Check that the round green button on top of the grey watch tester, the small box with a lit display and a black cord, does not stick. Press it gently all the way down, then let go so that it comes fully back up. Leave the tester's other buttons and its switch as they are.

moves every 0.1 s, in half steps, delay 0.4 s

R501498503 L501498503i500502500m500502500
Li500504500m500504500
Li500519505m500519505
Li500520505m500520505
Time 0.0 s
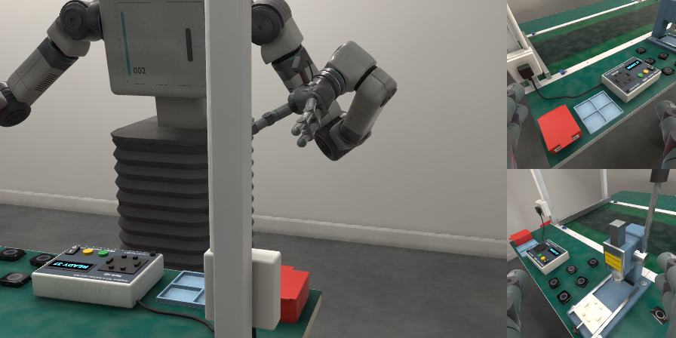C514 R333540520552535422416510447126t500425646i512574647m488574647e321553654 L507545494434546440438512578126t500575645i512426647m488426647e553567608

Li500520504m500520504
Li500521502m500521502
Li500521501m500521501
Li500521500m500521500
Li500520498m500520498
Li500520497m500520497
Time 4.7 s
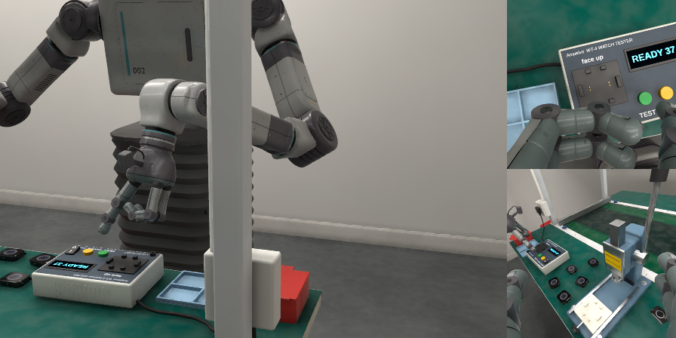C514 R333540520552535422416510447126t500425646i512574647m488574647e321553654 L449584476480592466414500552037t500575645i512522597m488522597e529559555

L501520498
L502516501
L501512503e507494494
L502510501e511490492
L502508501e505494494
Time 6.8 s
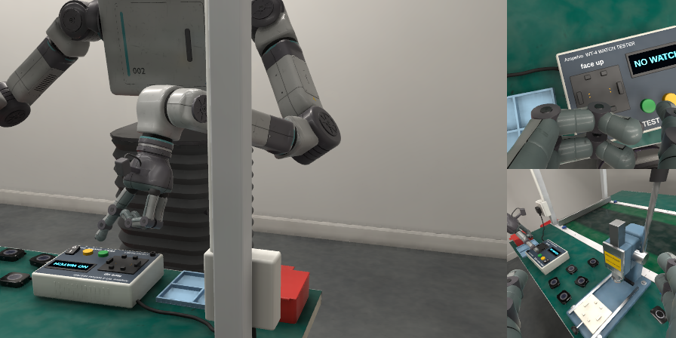C514 R333540520552535422416510447126t500425646i512574647m488574647e321553654 L448586474480592466414500552037t500575645i512522597m488522597e530556553

L503494504t500492502i500487524m500487524
L507480508t500482501i500430550m500430550e497502501
L512464517t500489500i500427547m500427547
L520450533t500501498i500434525m500434525
L530440549t500511498i500457502m500457502
L537440562t500511500i500473499m500473499e548482507
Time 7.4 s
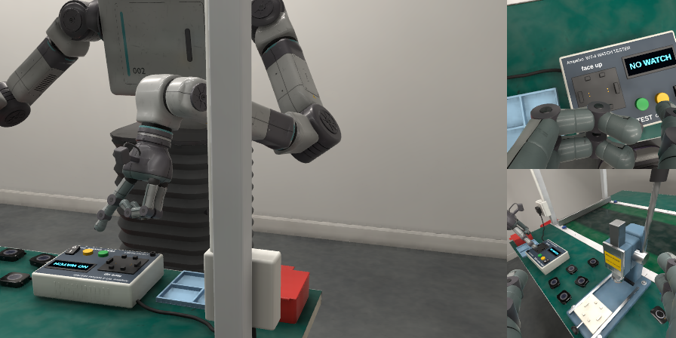C514 R333540520552535422416510447126t500425646i512574647m488574647e321553654 L448582474480592466414500552036t500574646i512521601m488521601e530555552

L540446565t500508500e557472505
L542452566t500503500i500489499m500489499
L541456568t500502499i500495499m500495499
L538462564t500500499
L533468557
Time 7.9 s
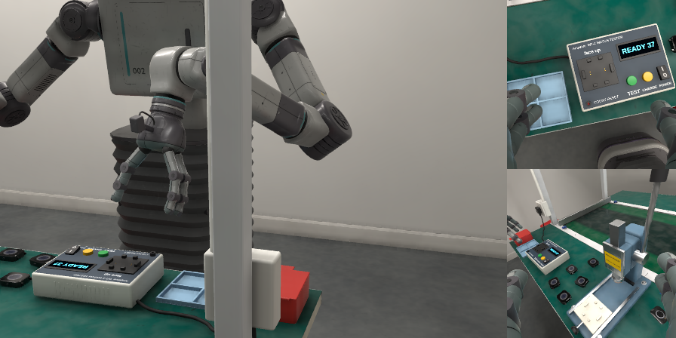C514 R333540520552535422416510447126t500425646i512574647m488574647e321553654 L454570484480592466414500552118t500572646i512437648m488437648e537553553

L524478542
L516486527
L509492513e511490501
hold
hold
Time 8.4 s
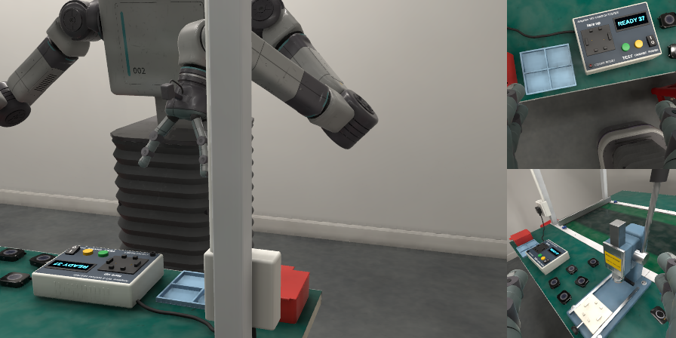C514 R333540520552535422416510447126t500425646i512574647m488574647e321553654 L464559500480592466414500552126t500575645i512426647m488426647e551548558

L501498503
L501498503
hold
hold
hold
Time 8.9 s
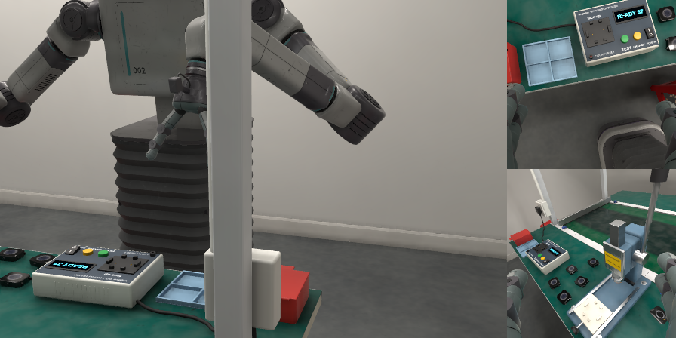C514 R333540520552535422416510447126t500425646i512574647m488574647e321553654 L466557504480592466414500552126t500575645i512426647m488426647e554546559

hold
hold
hold
hold
hold
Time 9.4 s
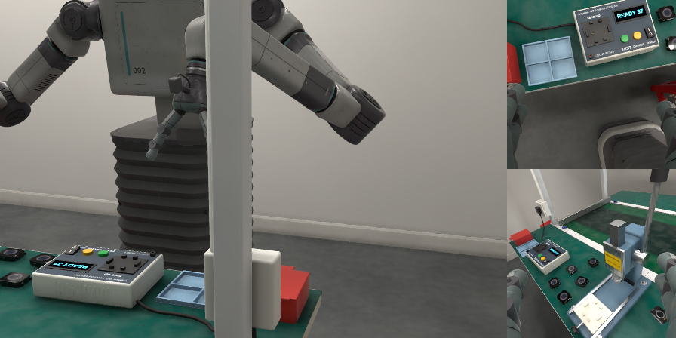C514 R333540520552535422416510447126t500425646i512574647m488574647e321553654 L466557504480592466414500552126t500575645i512426647m488426647e554546559

hold
hold
hold
hold
hold
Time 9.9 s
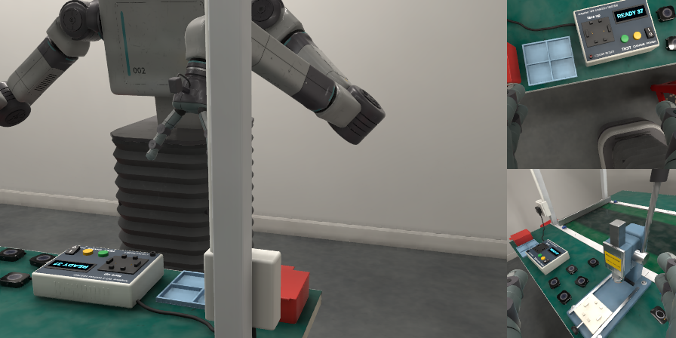C514 R333540520552535422416510447126t500425646i512574647m488574647e321553654 L466557504480592466414500552126t500575645i512426647m488426647e554546559

done
